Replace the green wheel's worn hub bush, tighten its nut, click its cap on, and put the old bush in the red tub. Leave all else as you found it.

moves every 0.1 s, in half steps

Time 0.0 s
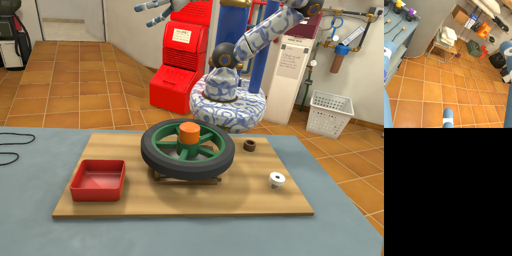C530 R462517468404529497494491599142t500418647i571541647m429541647e600505490

hold
hold
Re502506488
Rt500501500i499500500m501500500
R498504486498496496500t500507500i494497500m506497500e497500493
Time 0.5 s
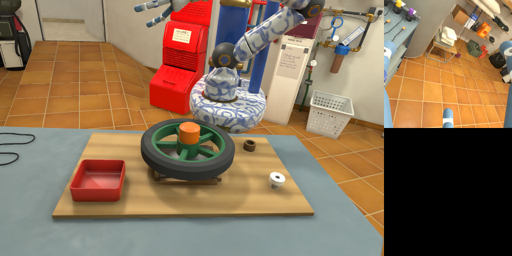C530 R462517468404529497494491599142t500418647i570541647m430541647e601506488

R499508468494490492500t500512500i490494500m510494500e490486507
R499516442492482486500t500511500i491494500m509494500
R503522420490474481500t500508499i491495499m509495499
R507528408490470476500t500506500i491495500m509495500
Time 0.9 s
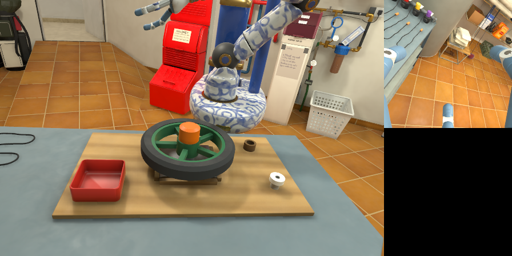C530 R462520459407536487484496599122t500431647i560535647m440535647e596500493

R514530405489470474500t500505500i490495500m510495500
R522532404489472474500t500506500i490494500m510494500
R526532407491472473500t500507500i490494500m510494500
R531532409494472474500t500508500i490494500m510494500
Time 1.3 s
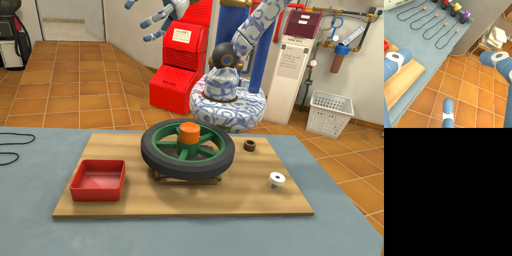C530 R467528435423552464463509592096t500440647i546527647m454527647e584490501

R537534413494474474500t500508500i490494500m510494500
R546536413495474474500t500508500i490494500m510494500e430466523
R549536416495474474500t500508500i496497500m504497500e426468516
R553536419498476475500t500509500i496498500m504498500e431472505
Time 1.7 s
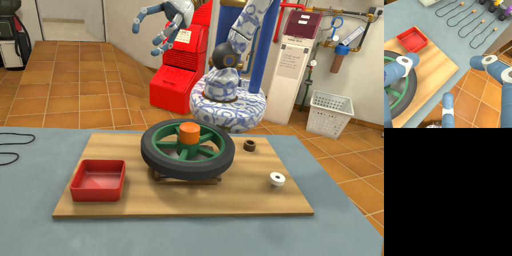C530 R476536416441563449449520584072t500450647i536521647m464521647e570483504

R558538421499476477500t500511500e432478498
R562540426501476476500t500505499i490494498m510494498
R564538432501478476500t500501500i499499500m501499500
R570538434502478475500t500502500
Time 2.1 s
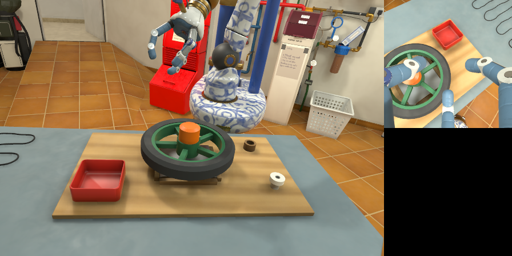C530 R490544400462572442441530575058t500458646i530517646m470517646e557479502

R572538439503480477500
R561532450503482481500
R546524465503486486500i501501500m499501500
R528514479501492491500
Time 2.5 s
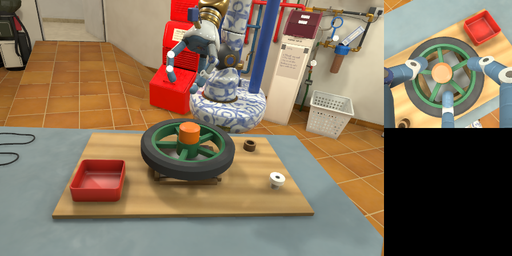C530 R503551390480578440436536568061t500460647i533519647m467519647e545477499

hold
hold
hold
R502508495515498494500
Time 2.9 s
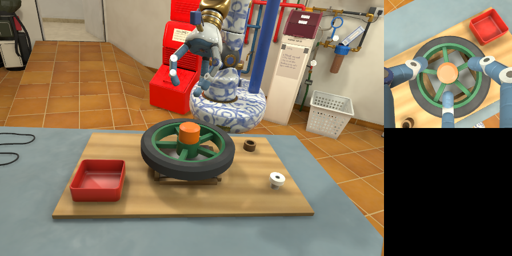C530 R505552389482578440436537567062t500460647i534520647m466519647e544477498

R504514490532498489500
R495520483548500484500
R492530477560502483500
R492554475565502483500
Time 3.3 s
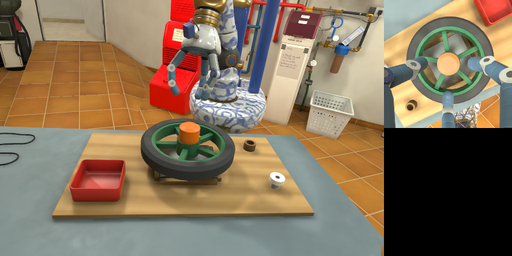C530 R505557386492594468439520577062t500461647i534520647m466520647e515482486

R497574477563500484500
R501578487543500488500
R500574496519500494500t500503500i497498500m503498500e472542449
R501560502t500505500i495497500m505497500e481522482
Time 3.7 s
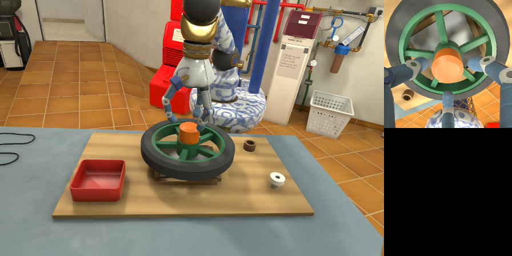C530 R505573384500600500440500580061t500461647i533519647m467519647e502497464

R501546502500500500500t500505500e488512492
R500526500t500505500i495497500m505497500
R501508502t500505500i495497500m505497500
Rt500505500i495497500m501500500
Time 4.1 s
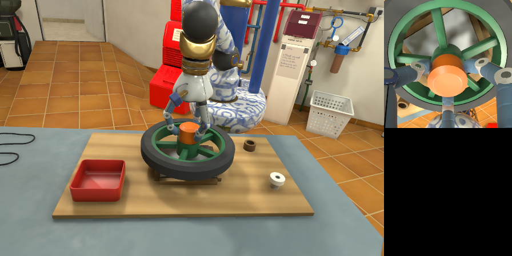C530 R505580384500600500440500580049t500467647i528516647m471517647e500498463

R500500500t500506498i492496497m508495497
R500498500t500519492i476487488m524486488
R500492500t500530485i464479476m537478476
R500484500t500533483i461477472m540476472
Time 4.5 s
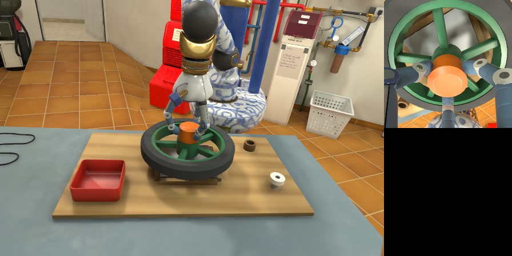C530 R505579384500600500440500580045t500470646i525515646m473516646e500498463

R500478500
R500480500i462478474
R500478500
R501476502
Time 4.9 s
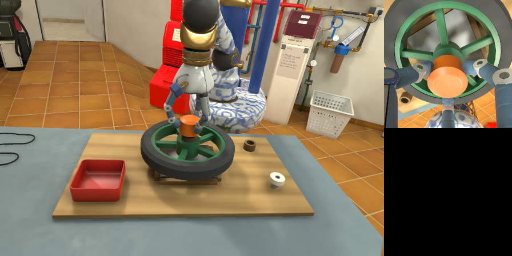C530 R505574384500600500440500580044t500470646i525515646m473516646e502497464

R500472500
R499474498
R500484500
hold
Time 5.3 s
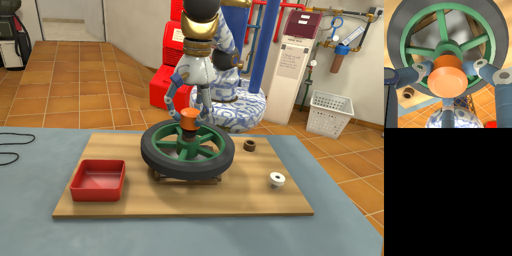C530 R505570384500600500440500580044t500470645i525515646m473516646e503496465

hold
hold
R490488502500502500500
R475478502500504500500
R445482504500510500500
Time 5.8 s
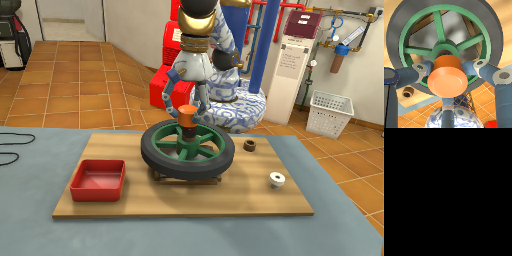C530 R502568384500600500441500581044t500470645i525515646m473516646e502496465

R417494505500518500500e471516504
R398500506500522500500e463522500
R394500506500522500500e466524497
R392500507501522502500e468528492
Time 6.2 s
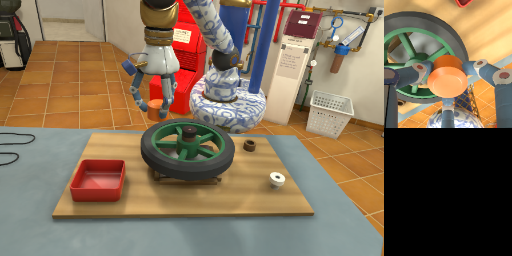C530 R485567385500600500452500588044t500470645i525515646m473516646e496500465

R392502507501522502500e467532490
R392510507500522500500
R398522506500520500500
R413546504501518502500
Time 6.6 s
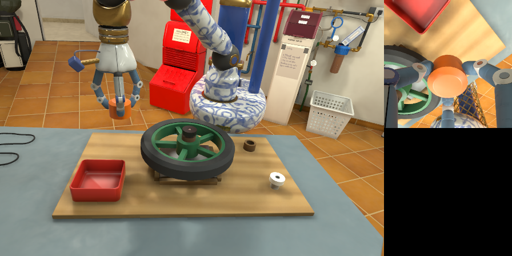C530 R459569387501600500469500595044t500470645i525515646m473516646e488508462

R434572504501514502500i463476474m541477472
R461592501499508503500
R483600501e474528505
R496590502
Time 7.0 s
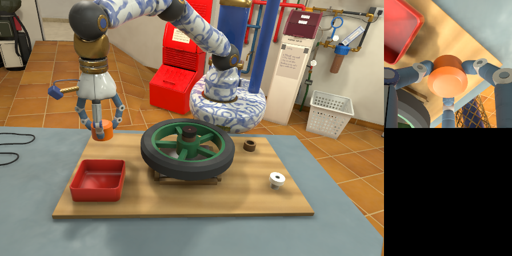C530 R449588387500600501476499597044t500470645i525514646m473517646e482516461

R500574500t500525489i470482483m532481482
R502552499t500509497i489494496m512493496
R502532499t500499500i500500501m500500501
R500514500t500499500i501500500m499500500
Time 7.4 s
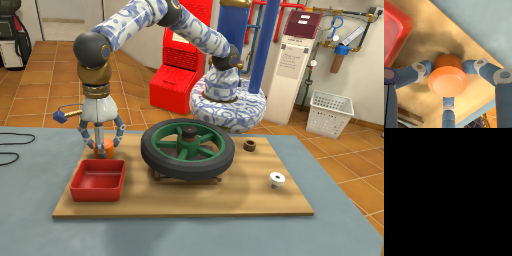C530 R449600387500600500476500597047t500469646i527515646m472517647e480520460

Rt500499500i501500500m499501500
Rt500499500i501501500m499501500
Rt500494500i506503500m496502500
Rt500492501i507505500m494502500
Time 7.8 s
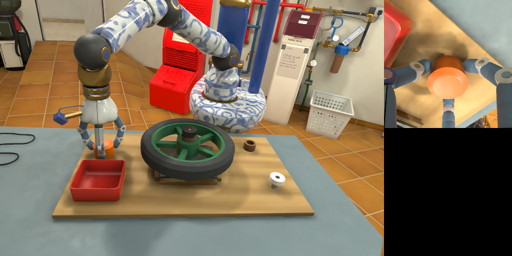C530 R449601387500600500476500597053t500465646i529517647m470519647e480520460

Rt500495501i506503500
Ri503502500m498501500
R501482502
R501460502
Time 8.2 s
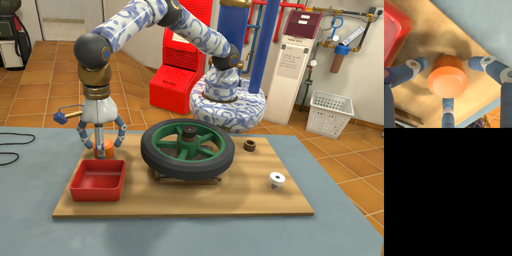C530 R449599387500600500476500597064t500460647i535520647m466520647e481519460

R502438499
R506422500t500502500i499499500m501499500
R522410500t500505500i494496500m504497500e518470506
R540408498500498500500t500505500i494497500e523466508
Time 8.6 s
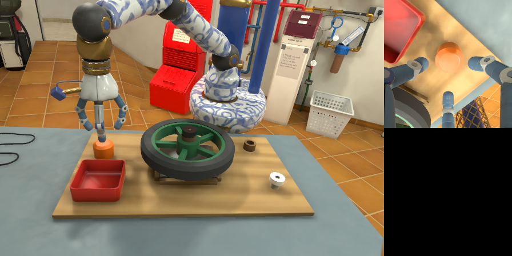C530 R451583387500600500476500597060t500463647i533519647m467519647e484514462

R561424496502494499500t500505500m504497500e530462509
R583442495502492499500t500505500i496498500m505497500
R595466494500492500500t500504500i497498500
R604484493499492498500t500507498i492495498m508495498
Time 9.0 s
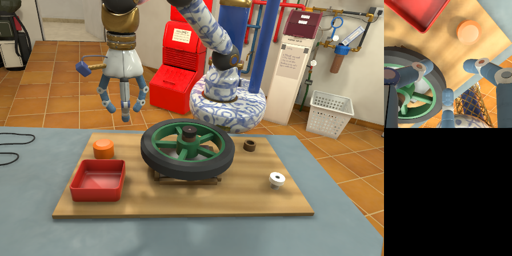C530 R468570386499600500471500596047t500469647i527516647m472516647e492504464

R606494494501492497500t500501500i499500500m501499500e534470508
R606498494502492499500i500500501m500500501e532476504
R606500494500490500500i502501501m498501501e533478501
R602500494499490498500e532480499
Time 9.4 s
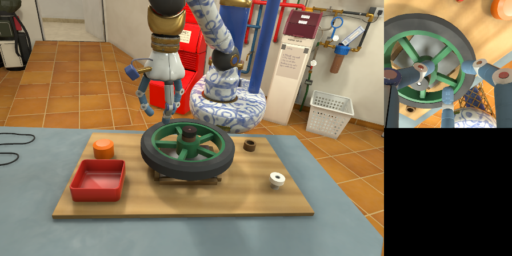C530 R491570385499600500464500593043t500470647i526515647m474515647e499498465

R585498495499494498500e526486495
R560500498502496499500
R534500499
R513500499
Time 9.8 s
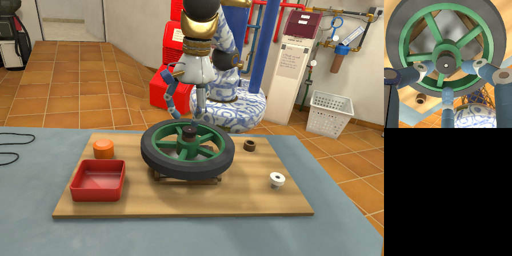C530 R505570384499600501461499592044t500470647i526515647m474515647e504496464

hold
hold
R498520501
R500540500t500503500i497498500m503499500
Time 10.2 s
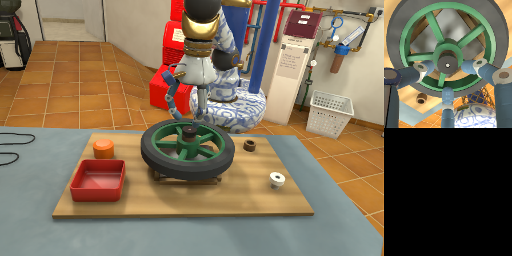C530 R505571384500600501461499592044t500470647i526515647m474515647e504496464

R499546498t500505500i495497500m505497500
R500538500t500505500
R498522501t500505500i495497500m505497500
Rt500505500i495497500m505497500
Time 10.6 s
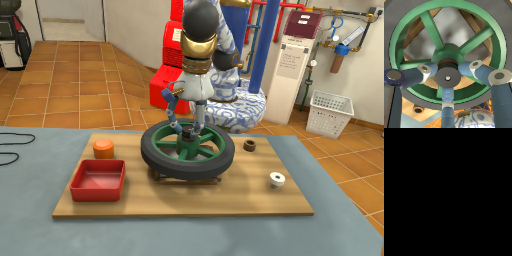C530 R505579384500600501461499592033t500476647i521512647m478512647e503497463

Rt500501500i498499500m501500500
R500500500t500512494i485491492m517491491
R500502500500498500500t500525487i471483480m531482479
R500500500500486500500t500526485i469482477m533481477
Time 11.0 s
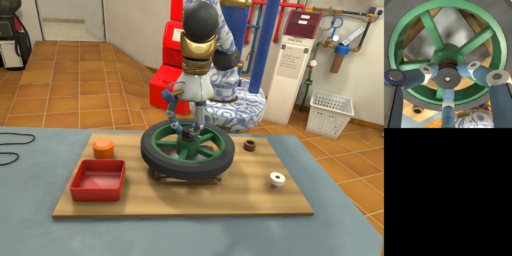C530 R505580384500600501459499591028t500478646i518511646m481512646e503497463

R500498500499472498500t500523488i472484481m528482481e486506504
R500498500499454498500i474483482
R500498500500436500500t500525486i472480478m533482477
R503498501500414500500t500528483i471476475m538483473e477512503
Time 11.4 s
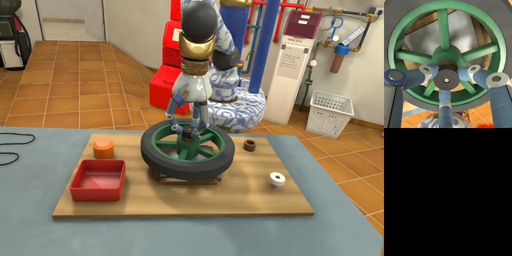C530 R505580384500600500428500569027t500478646i513514645m477507646e500499463

R503498503500394500500t500531481i471473473m543484469
R502498504500388500500e471518504
R501498502500386500500i470473472m541482469
R500498500499388498500i467475471m538480470e470524502
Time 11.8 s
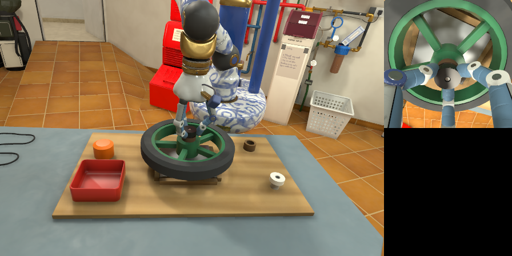C530 R505580384500600500400500493027t500478646i518511646m482512646e494503463

R500498500500388500500
R500498500500388500500e471526499
R500498500500388500500
R500498500499390498500e473528498
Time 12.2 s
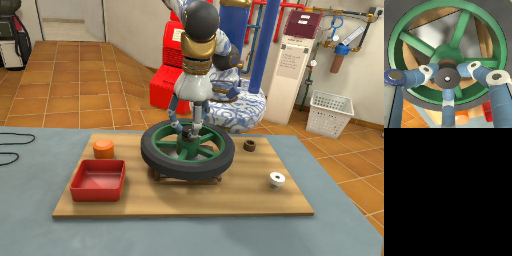C530 R505580384500600500438500422027t500478646i518511646m482511646e488508463

R500498500500388500500
R498496501502388499500e476528495
R500498500502390499500m536478470
R498498501500388500500e479530496
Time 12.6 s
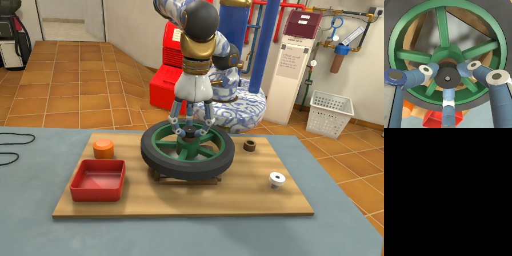C530 R505580384500600500517500401027t500478646i518511646m482511646e483514462

R499496503500388500500
R498496501500390500500e482530494
R498498501500390500500
R498498501500388500500
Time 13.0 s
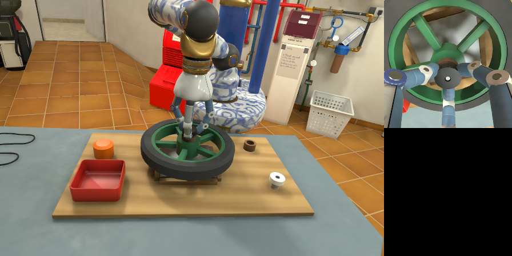C530 R505580384500600500584500445027t500478646i518511646m482512646e479520461

R498496501500388500500e487528490
R498496501500388500500
R498498501500388500500e490526491
R498496501500388500500i465475470m535477471
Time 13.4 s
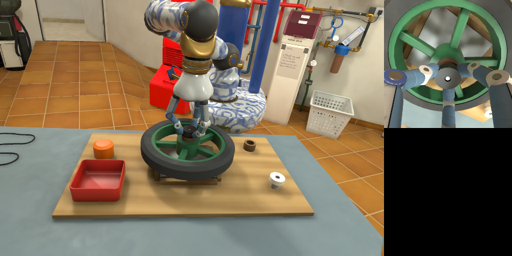C530 R505580384501600500596499526027t500479646i518511646m482512646e476526460

R497496499500388500500e494524492
R497496499500390500500
R497496499500390500500
R497496499498390501500e500500500
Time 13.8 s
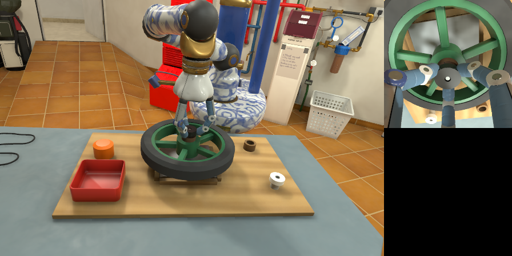C530 R505580384501600501546499589027t500479646i518511646m482512646e475531458

R497496499498394501500t500524487i472481480m528481480
R497496499500422500500t500509496i490492495m511493495
R497498499500454500500t500499500i501500500m500501500
R499498498500492500500t500499500m500501500
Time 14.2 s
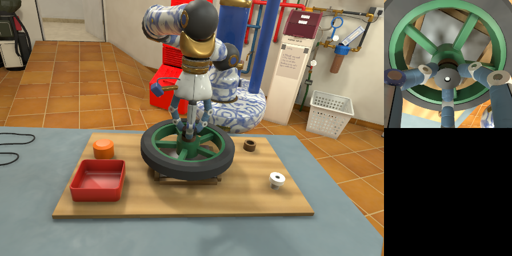C530 R505579384500600500499500600031t500477646i519513646m479512647e475531458

R500498500500524500500t500498500i502500500
R500500500500564500500t500498500i502500500m500501500e502488504
R500500500500596500500t500494500i506502500m496502499
R500500500500610500500t500490500i508504500m492503499e507478506
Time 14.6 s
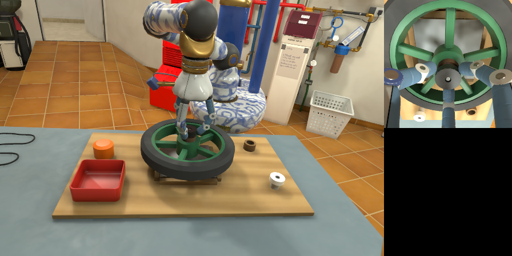C530 R505579384501600500540500592036t500473646i521513646m478514647e476529459

R500498500501612502500t500493500
R500498500500612500500t500497500i504502500m496501500e509476507
R502500499500610500500
R501500502500612500500e510476504
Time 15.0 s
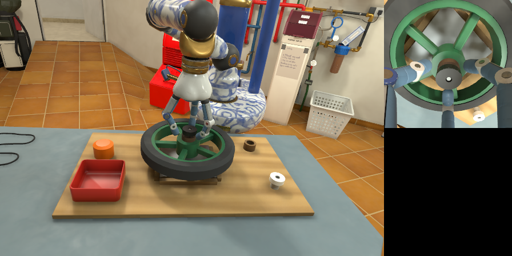C530 R505579384500600500595500532050t500467646i528516646m471516646e478523460

R502498499500610500500
R500500500500610500500e513474505
R500500500500612500500
R500500500500610500500e516474506
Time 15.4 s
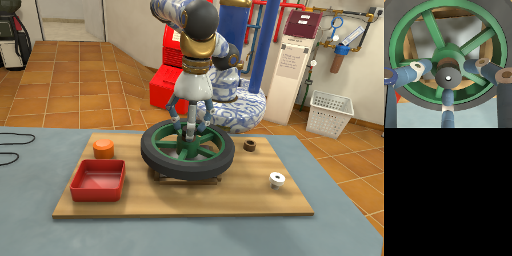C530 R505579384500600500587500451050t500467646i528516646m471516646e481517462

R500498500500612500500
R498498501500612500500e519474505
R500498500500610500500
R500500500500610500500e521474504
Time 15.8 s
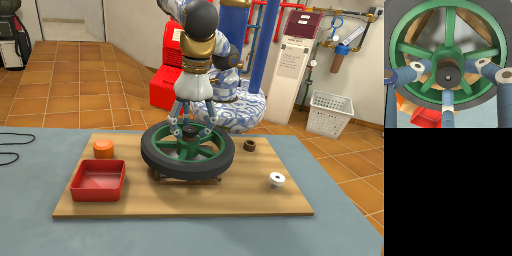C530 R505579384500600500522500403050t500467646i528516646m471516646e485511463

R500500500500612500500
R500500500500612500500e523474503
R501498502500610500500
R501498502500610500500e525476502
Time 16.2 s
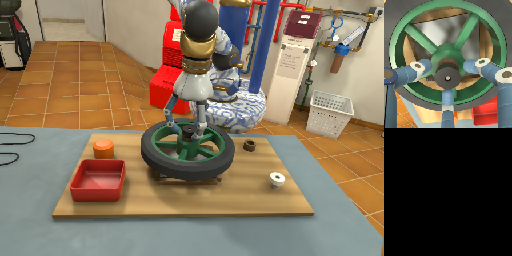C530 R505579384500600500443500418050t500467646i528516646m471516646e491505463

R500498500500612500500t500502500i498499500m502499500
R498500501500610500500t500504500i496498500m504498500e526480500
R500500500501610502500
R500500500501610502500t500504500i496498500m504498500
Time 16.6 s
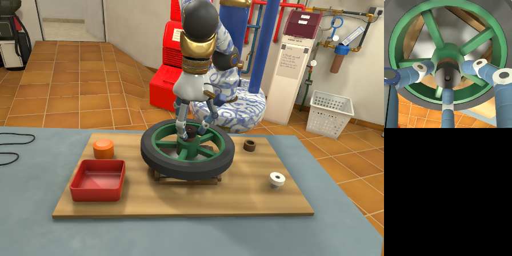C530 R505579384500600501400500498042t500470646i525515646m475515646e497501463

R500498500500602500500t500504500i496497500m503498500e524484501
R500498500500564500500t500504500i496497500m503498500
R500500500500524500500t500504500i496497500m503498500
Rt500499500i496498500m503498500
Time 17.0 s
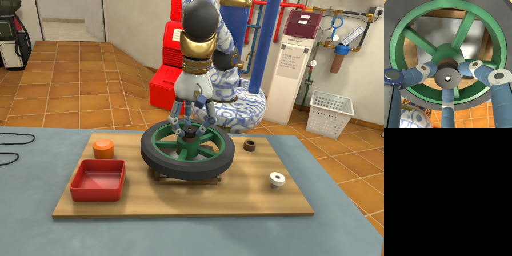C530 R505579384500600501407500537033t500475646i521512647m478512646e500499463

Ri496498500m503498500
R500500500498492501500i501500500m504498500
R500500500500454500500t500505499i493496497m506497498
R500500500500412500500t500517493i479488488m520489489e475516502
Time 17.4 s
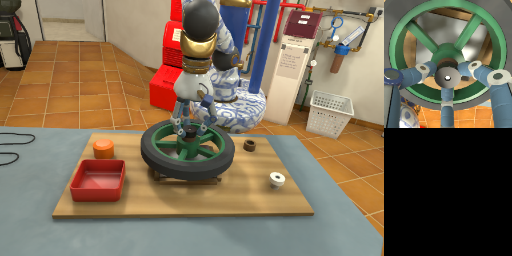C530 R505579384500600500401500514030t500475646i519512647m480510646e500499463

R500500500500392500500t500527486i466480475m532483477
R500498500500388500500t500530483i463477469m538481470
R500498500500388500500e468522501
R500498500499388498500m538483471
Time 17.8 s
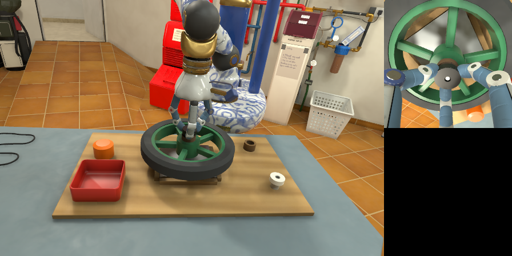C530 R505579384500600500423499436027t500478645i517512646m480507645e493503464

R500498500501388497500m538484471
R500496500500390500500e472528496
R500496500500388500500
R500496500500388500500
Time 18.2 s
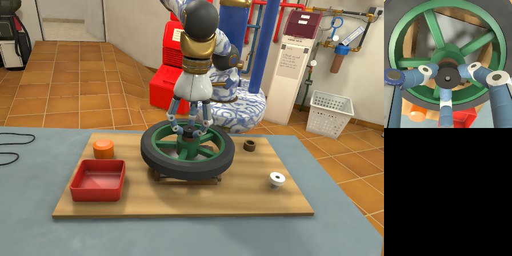C530 R505579384500600500496500400027t500478645i517512646m480507645e487509463

R500498500500388500500i465475469m538485471e476528495
R498498501500390500500
R498496501500390500500e478530494
R498496501500388500500
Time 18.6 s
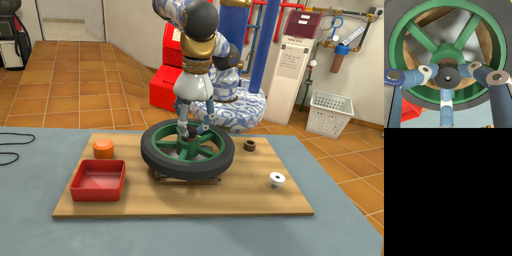C530 R505579384500600500571499430027t500478645i518512646m481508645e482515462

R498496501500390500500
R498496501500388500500t500528484m538485472e484528494
R498496501500388500500
R498496501500388500500e488528492
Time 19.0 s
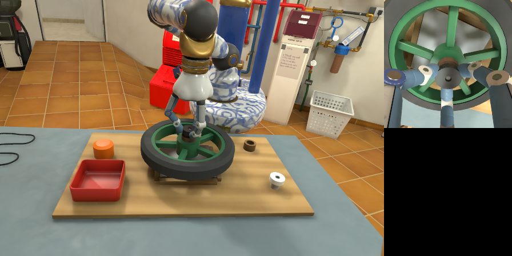C530 R505579384501600500600499506027t500479645i518512646m481509645e479521461

R498496501499390503500
R498496501498390501500e489526494
R498496501500388500500
R498496501500390500500e492524492
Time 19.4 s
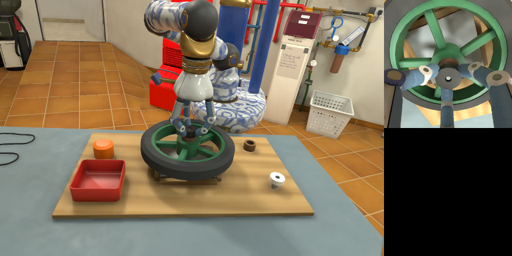C530 R505579384500600500563500578027t500479645i518512646m481509645e476527460

R498496501500388500500t500527484m539485471
R498496501500394500500t500521489i471480479m532488480e493522494
R498496501500422500500t500507497i489492495m512496495
R498496501500456500500t500499500i500500501m500500501
